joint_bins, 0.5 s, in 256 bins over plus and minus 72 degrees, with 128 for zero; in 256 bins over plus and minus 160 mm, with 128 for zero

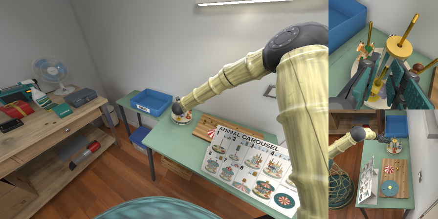R joints 123 1 37 103 46 47 128, 853 90 158, 79 4 -61, 5 -100 0, 22. Torso joints 670. Camera 133 23 711, 76 21 -62, 27 -96 0

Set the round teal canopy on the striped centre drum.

134 128 130 135 136 135 130 50 128
